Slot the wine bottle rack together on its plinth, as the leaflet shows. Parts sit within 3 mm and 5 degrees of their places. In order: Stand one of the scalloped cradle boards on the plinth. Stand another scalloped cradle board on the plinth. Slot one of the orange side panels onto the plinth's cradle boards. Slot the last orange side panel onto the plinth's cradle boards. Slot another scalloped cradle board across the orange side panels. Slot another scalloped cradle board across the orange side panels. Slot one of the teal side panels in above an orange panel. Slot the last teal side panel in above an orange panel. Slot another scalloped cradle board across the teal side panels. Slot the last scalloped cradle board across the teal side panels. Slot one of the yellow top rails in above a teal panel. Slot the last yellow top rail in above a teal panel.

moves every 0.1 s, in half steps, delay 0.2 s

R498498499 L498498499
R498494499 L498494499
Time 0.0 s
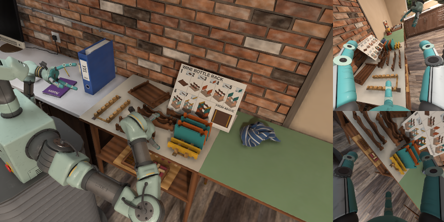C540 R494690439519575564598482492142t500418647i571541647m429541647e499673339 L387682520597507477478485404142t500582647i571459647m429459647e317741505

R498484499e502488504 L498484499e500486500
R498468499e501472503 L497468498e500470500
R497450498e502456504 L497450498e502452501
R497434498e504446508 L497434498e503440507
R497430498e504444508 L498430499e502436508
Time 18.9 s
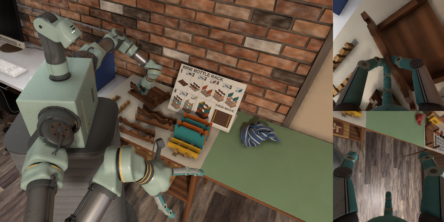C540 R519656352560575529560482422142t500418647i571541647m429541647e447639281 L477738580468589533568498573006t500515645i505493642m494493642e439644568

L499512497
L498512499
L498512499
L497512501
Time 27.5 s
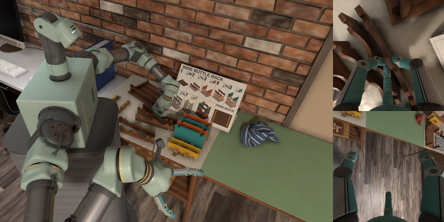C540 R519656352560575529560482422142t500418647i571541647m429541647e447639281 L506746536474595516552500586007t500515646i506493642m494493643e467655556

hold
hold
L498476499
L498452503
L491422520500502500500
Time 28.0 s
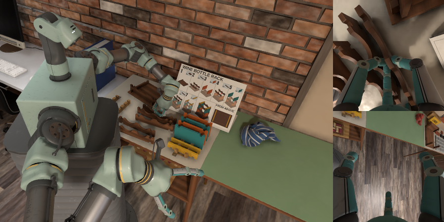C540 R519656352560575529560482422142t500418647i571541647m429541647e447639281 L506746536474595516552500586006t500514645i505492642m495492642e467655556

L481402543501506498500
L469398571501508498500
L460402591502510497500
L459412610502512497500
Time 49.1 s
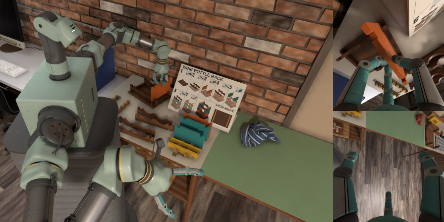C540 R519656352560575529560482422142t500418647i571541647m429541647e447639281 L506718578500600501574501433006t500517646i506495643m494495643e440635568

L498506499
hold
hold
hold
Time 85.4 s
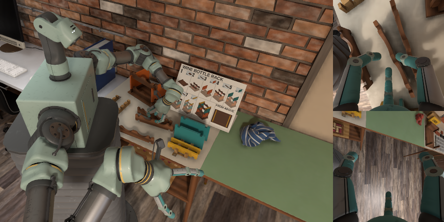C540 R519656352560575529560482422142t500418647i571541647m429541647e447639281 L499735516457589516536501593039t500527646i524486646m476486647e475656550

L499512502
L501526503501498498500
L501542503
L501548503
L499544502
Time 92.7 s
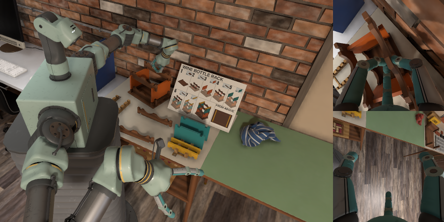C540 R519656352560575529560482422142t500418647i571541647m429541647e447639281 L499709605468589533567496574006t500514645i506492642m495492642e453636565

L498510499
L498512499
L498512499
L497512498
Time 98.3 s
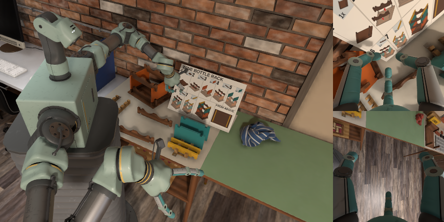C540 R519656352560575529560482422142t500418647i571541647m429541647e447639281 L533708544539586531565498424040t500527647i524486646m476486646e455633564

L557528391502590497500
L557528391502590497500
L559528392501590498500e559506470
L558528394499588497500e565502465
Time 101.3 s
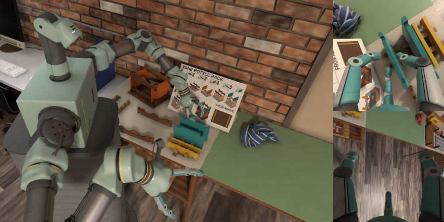C540 R519656352560575529560482422142t500418647i571541647m429541647e447639281 L556720501547585476454500411040t500527647i524486646m476486646e477636551

L501542498
L500544500
L499538502
L497528501
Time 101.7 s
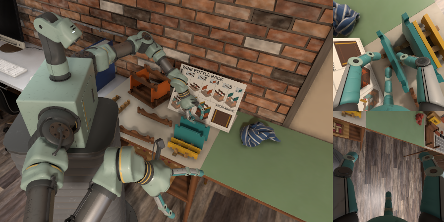C540 R519656352560575529560482422142t500418647i571541647m429541647e447639281 L557724501547585476454500411040t500527647i524486646m476486646e479638550

hold
hold
hold
hold
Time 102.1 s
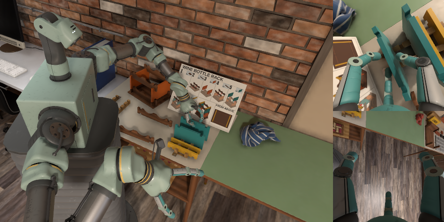C540 R519656352560575529560482422142t500418647i571541647m429541647e447639281 L557729501547585476454500411040t500527647i524486646m476486646e480642549

Lt500496500i497502500m502502500
Lt500488500i490506500m509506500
Lt500488500
Lt500488500i490506500m510506500
Lt500494500m509505500
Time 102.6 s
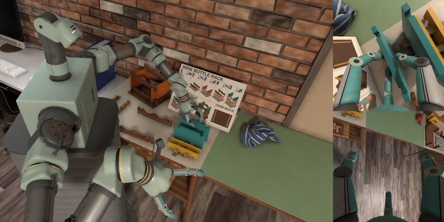C540 R519656352560575529560482422142t500418647i571541647m429541647e447639281 L557730501547585476454500411034t500524647i522488647m478487646e480642549

Lt500500499m499500500
Lt500501499i495504499
Lt500487494i487508493m511508493
Lt500476488i476514483m525515484
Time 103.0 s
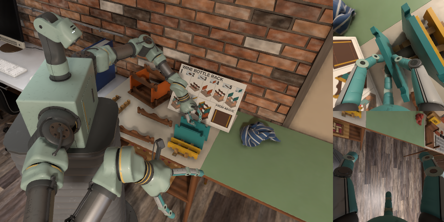C540 R519656352560575529560482422142t500418647i571541647m429541647e447639281 L557730501547585476454500411017t500516648i514491647m487491647e480642549

Lt500469481i470519473m533519474
Li477519478m525519479
Li479519479m522519480
Lt500472482i479520480m521519481
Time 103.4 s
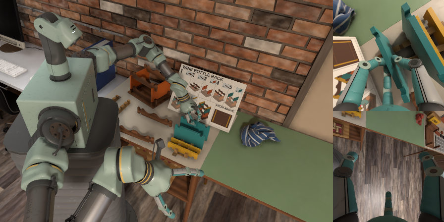C540 R519656352560575529560482422142t500418647i571541647m429541647e447639281 L557730501547585475454500411006t500514647i505492643m494493643e480642549

Li480520480
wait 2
Lt500471482i481521480m520520481
hold
L499494502
hold
Lt500471481i482521481m519520482
L499496502
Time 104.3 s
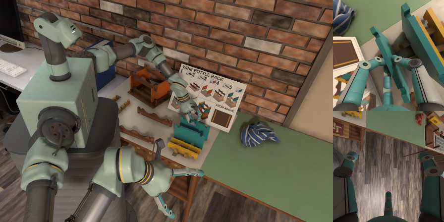C540 R519656352560575529560482422142t500418647i571541647m429541647e447639281 L557730501547585475454500411006t500514647i505493643m494493643e480642549

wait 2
Lt500470481i483522482m518521483
L499494502
L497474501
L497448501
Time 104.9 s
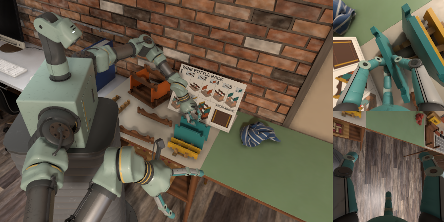C540 R519656352560575529560482422142t500418647i571541647m429541647e447639281 L557729501547585475454500411006t500515647i505493643m494493644e480642549

L496410502501498498500t500470480i484522483m517521483
L492380509501496498500e479430517
L474368531500488500500i485522483m516521483
L452374552500482500500
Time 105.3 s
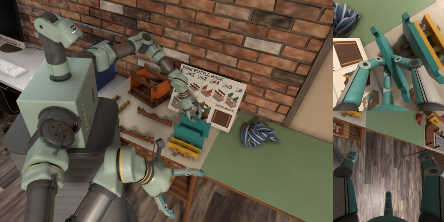C540 R519656352560575529560482422142t500418647i571541647m429541647e447639281 L557722502547585476454500411006t500515647i505493644m494493644e479639551

L430394578500472500500i485522484m515521484
L417414593500466500500
L409430605500462500500
L406440610500460500500
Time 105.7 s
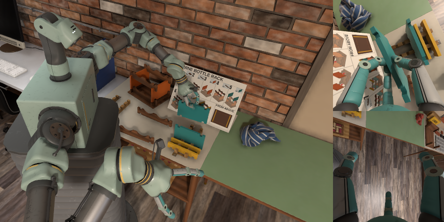C540 R519656352560575529560482422142t500418647i571541647m429541647e447639281 L549702512550585482466500406006t500515647i505493644m494493644e464627560

L403444613500460500500t501469479i486523484m514521484
L403446613500460500500t501469479m513522485
L403448613500460500500t501469479i487523485
L402452615502460501500
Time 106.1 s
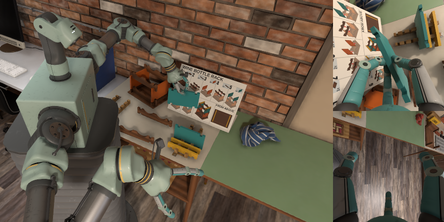C540 R519656352560575529560482422142t500418647i571541647m429541647e447639281 L536694527552585492483500401006t500515647i505493644m494493644e449628566

L402456615502458501500
L401460617502458501500t501469479i488523485m512522486
L401462617502458501500
L400466618503458499500t501469479i489523486m511522487e397556491
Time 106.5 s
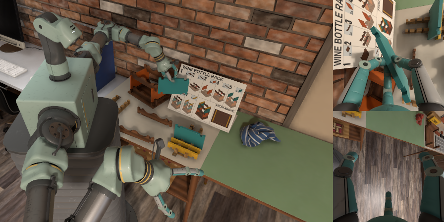C540 R519656352560575529560482422142t500418647i571541647m429541647e447639281 L520686548553585505508501400006t500515647i505493644m494493644e423636570

L400470618503458499500e401556486
L400476618500456500500e410552482
L400480618500456500500e421540480
L399484620500456500500t501469479m510523487e427532479
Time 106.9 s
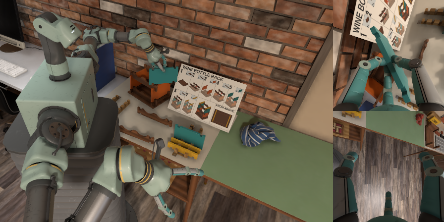C540 R519656352560575529560482422142t500418647i571541647m429541647e447639281 L507682564551585515527501404006t500515647i505493644m494494644e410643569

L399488620502456501500e434526479
L399490620502456501500t501469479i490522487m509523487e441522479
L401492621502458501500t501468478e446516480
L401494621502458501500e452512482
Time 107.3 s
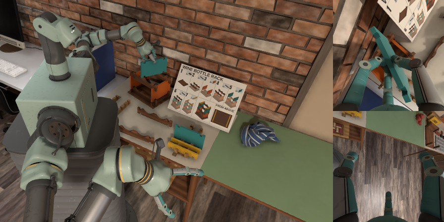C540 R519656352560575529560482422142t500418647i571541647m429541647e448639281 L489680585545585528551501414006t500515647i505494644m494494644e395650565

L401504617502458501500e461512483
L410514608502460501500
L432528579502470501500
L453536551
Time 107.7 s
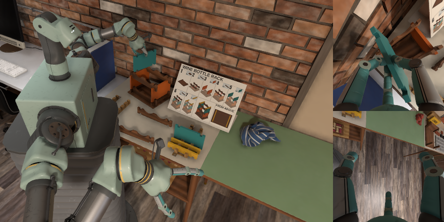C540 R519656352560575529560482422142t500418647i571541647m429541647e448639281 L476680602538585536567502425006t500515647i505494644m494494644e390652563

L476530525
L489518509501496498500
Lt501468477
Lt501468477
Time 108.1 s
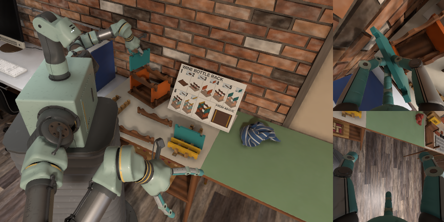C540 R519656352560575529560482422142t500418647i571541647m429541647e448639281 L469686610534585540574502433006t500515647i505494644m494494644e386653561

Lt501468477
Lt501467477i489522487
hold
Lt501467477m509524487
Lt501467477i489522486
Lt501467476
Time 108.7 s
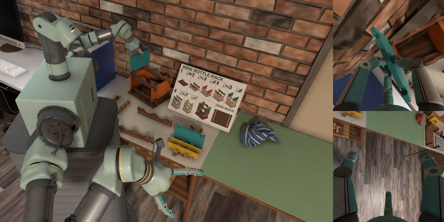C540 R519656352560575529560482422142t500418647i571541647m429541647e448639281 L469686611535585541574502433006t500515647i505494644m494494644e386654560

Lt501467476m509523487
Lt501467476
L498496496t501467476
L496496495t501467476
Lt501467476
Lt501467476
Lt501467476
Lt501467476
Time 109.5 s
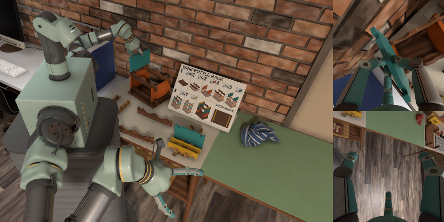C540 R519656352560575529560482422142t500418647i571541647m429541647e448639281 L469686610535585541574502433006t500515647i505494644m494494644e386654560

Lt501467476
Lt501467476
Lt501467476
Lt501467476
Lt501467476
Lt501467476
Lt501467476
L498496499t501467476
L497498501499500502500t501467476
L499500502499502502500t501467476
L498502503t501467476
L499504502499502502500t501467476
L499506502t501467476
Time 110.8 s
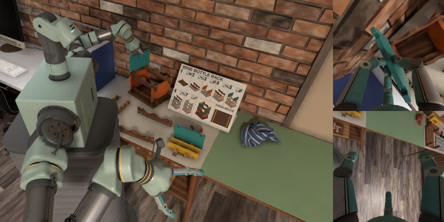C540 R519656352560575529560482422142t500418647i571541647m429541647e448639281 L469687611534585540574502433006t500515646i505494644m494494644e386654560

L498508499t501467476
L498508499t501467476
L497510498t501467476e499512497
L497510498t501467476
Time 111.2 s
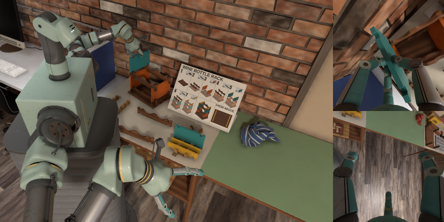C540 R519656352560575529560482422142t500418647i571541647m429541647e448639281 L469688611534585540573502432006t500515646i505494644m494494644e386654561

L497510498t501467476
L498510499t501467476
L498510499t501467476
L498510499t501467476
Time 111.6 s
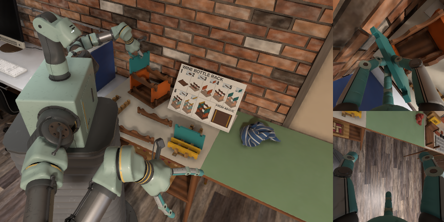C540 R519656352560575529560482422142t500418647i571541647m429541647e448639281 L469690611534585540574502432006t500515646i505494644m494494644e386655560

L497510498t501467476
L497510498t501467476
L497508498t501467476
Lt501467476
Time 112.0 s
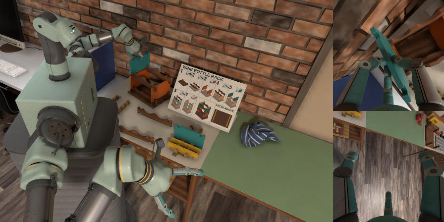C540 R519656352560575529560482422142t500418647i571541647m429541647e448639281 L469693611534585540574502432006t500515646i505494644m494494644e386656560

Lt501467476
Lt501467476
Lt501467476
Lt501467476
Lt501467476
Lt501467476
Lt501467476
Lt501467476
Lt501467476
Lt501467476
Lt501467476
L498500499t501480489i493513493m508510494
Lt500498499i499501499m501501499
Lt500501500i501499500m499499500
Lt500503500i502499500m498499500
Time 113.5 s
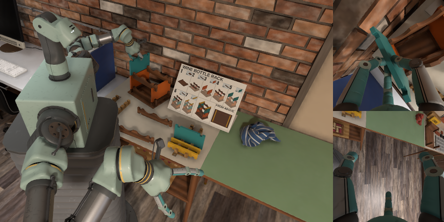C540 R519656352560575529560482422142t500418647i571541647m429541647e448639281 L469694611534585540574502432006t500515647i505493644m494494644e386657560

Lt500503500i503499500m497499500
L497498501t500506500i509497501m492497501
Lt500512499i517493501m485494501
Lt500508500i515495502m487495502
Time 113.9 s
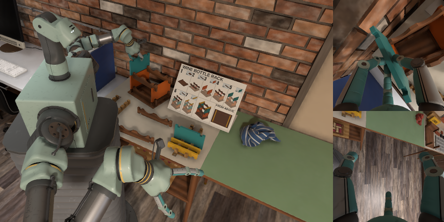C540 R519656352560575529560482422142t500418647i571541647m429541647e448639281 L469694611534585540574502432013t500519647i508491644m491492644e386657560

hold
Lm496498501
L498486499m498499501
L498466499
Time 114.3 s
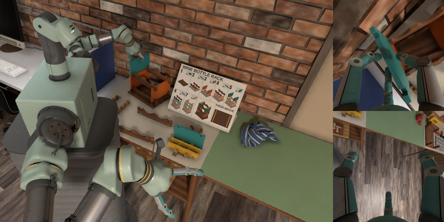C540 R519656352560575529560482422142t500418647i571541647m429541647e448639281 L469694611534585540574502432038t500528647i523486646m478487646e386657560

L499434497e510478510
L499400497m499500500e513464513
L506386485500504500500e516458516
L523398460500512500500e520460516
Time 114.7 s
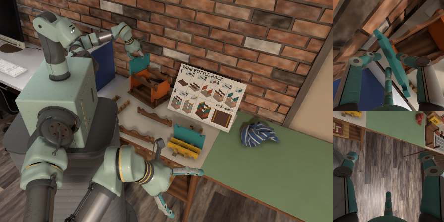C540 R519656352560575529560482422142t500418647i571541647m429541647e448639281 L469688611534585540574502432039t500528647i523486646m477486647e386655560

L540430430499520502500e521470515
L556470403499528502500e524488511
L567506388499534502500
L572530377499536502500
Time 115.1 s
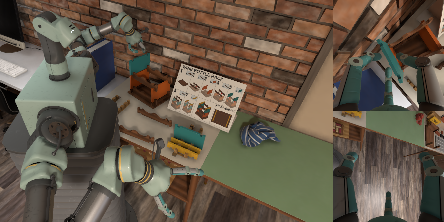C540 R519656352560575529560482422142t500418647i571541647m429541647e448639281 L473674605536585537569502428040t500528647i523486646m476486647e389649563

L574540374497538501500
L574544374497538501500e540500513
L575546372497538501500e550498515
L574546374497538501500e556494517
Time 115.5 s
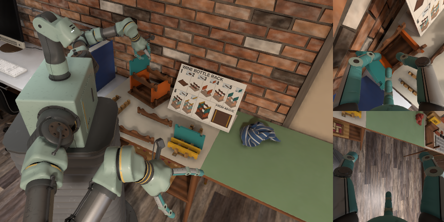C540 R519656352560575529560482422142t500418647i571541647m429541647e448639281 L484679587541586530554503416040t500528647i523486646m476486647e392649564

L574548374497538501500e565482518
L574546374497538501500e574472519
L574548374497538501500e584464519
L574546374499538502500e597458518
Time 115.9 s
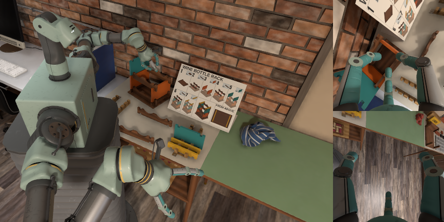C540 R519656352560575529560482422142t500418647i571541647m429541647e448639281 L497686567546587520537502407040t500528647i523486646m476486647e400648567

L574546374499538502500e611446515
L574546374499538502500
L573548375499538502500
Re501502503 L574548374498538503500e641452492
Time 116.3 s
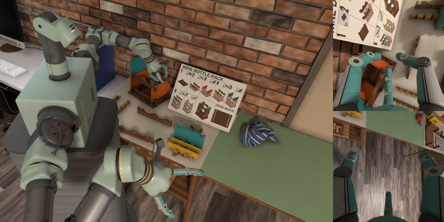C540 R519656352560575529560482422142t500418647i571541647m429541647e447639281 L511695545548587509515502401040t500528647i523486646m476486647e419639570

L574548374496538502500e645464483
L575548372496538502500
L575548372497538501500
L575548372499538502500
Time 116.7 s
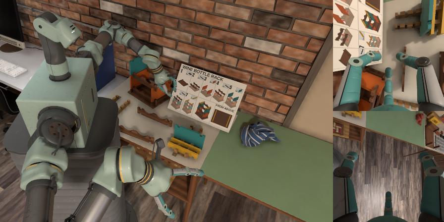C540 R519656352560575529560482422142t500418647i571541647m429541647e447639281 L521701529547588500497502400040t500528647i523486646m476486647e435633569

L575548372499538502500
L575548372499538502500
L574546376499538502500e634510424
L572544380499536502500e624512420
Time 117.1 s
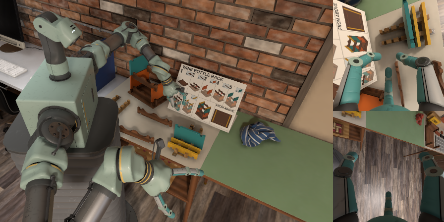C540 R519656352560575529560482422142t500418647i571541647m429541647e447638281 L533709509545589491477501403040t500528647i523486646m476486647e458631563

L564540391499532502500e608516423
L552532412500526500500e584514434
L536522437498520499500
L519510465
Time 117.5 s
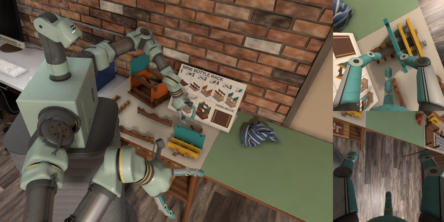C540 R519656352560575529560482422142t500418647i571541647m429541647e447638281 L544716491541589482460500408040t500528647i523486646m476486647e477633551

hold
hold
hold
hold
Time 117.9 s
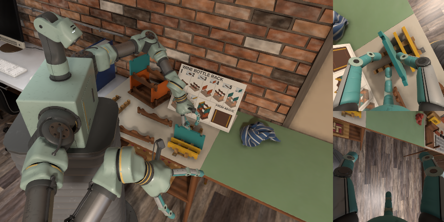C540 R519656351560575529560482422142t500418647i571541647m429541647e447638281 L548719484540589479454500411040t500528647i523486646m476486647e484634546

hold
hold
hold
L498498503
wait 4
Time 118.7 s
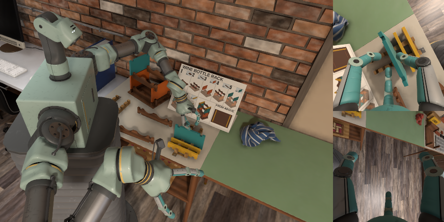C540 R519656352560575529560482422142t500418647i571541647m429541647e447638281 L548719485541589479454500411040t500528647i523486646m476486647e484634546

L498514503
L498528503502498501500
L498544503
L497550501
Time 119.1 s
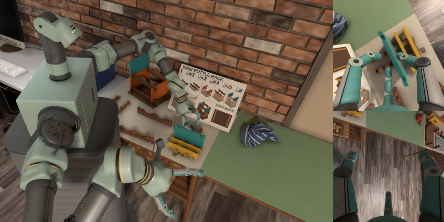C540 R519656352560575529560482422142t500418647i571541647m429541647e447638281 L548720485541589479454500411040t500528647i523486646m476486647e484635546

L497546501
L497538501
hold
hold
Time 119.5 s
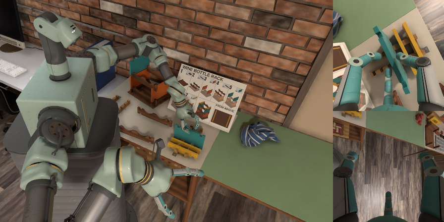C540 R519656352560575529560482422142t500418647i571541647m429541647e447638281 L548727485540589480454500411040t500528647i523486646m476486647e485639545

L497502501
hold
Lt500495500i497502500m504502500
Lt500487500i490506500m510506500
Lt500487500m510506500
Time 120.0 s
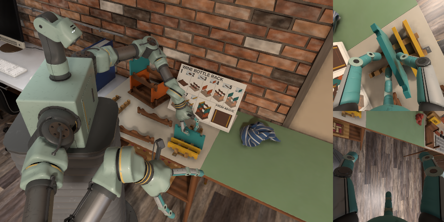C540 R519656352560575529560482422142t500418647i571541647m429541647e447638281 L548729485540589480454500411040t500528647i523486646m476486647e486641544

Lt500487500i490506500m511506500
Lt500498499i496503500m505503500
Li496503500m505503500
Lt500491497i494504497m506504497
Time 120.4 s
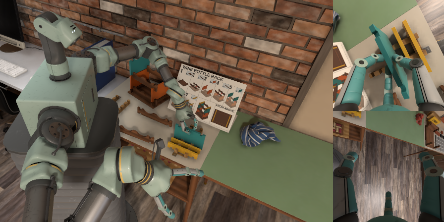C540 R519656351560575529560482422142t500418647i571541647m429541647e447638281 L548729485540589480454500411018t500517648i515491647m485491647e486641544

Lt500480491i483511489m517511489
Lt500471484i474516479m526516478
Lt500470481i474518478m526518477
Lt500471482i481517483m520518482
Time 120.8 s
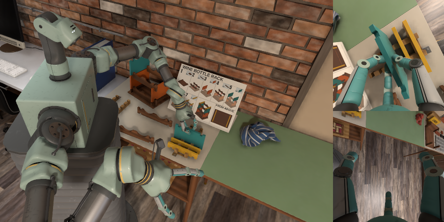C540 R519656352560575529560482422142t500418647i571541647m429541647e447638281 L548730485540589480454500411010t500516648i509492646m491493646e486641544

Lt500473484i482517484m518518484
Li483518485
hold
Li484518485m517519484
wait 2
L499476502t500473484i485518486m515519485
L499452502
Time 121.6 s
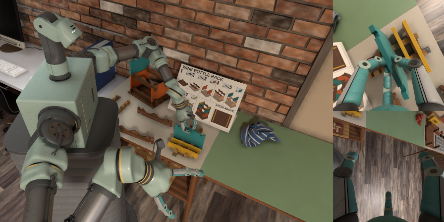C540 R519656351560575529560482422142t500418647i571541647m429541647e447638281 L548730485540589479454500411006t500515647i506493644m495493644e486641544

L499416502i486519487m514519486
L494388505500498500500
L482374519500490500500e470422526
L466370535500480500500i488518488m513519487
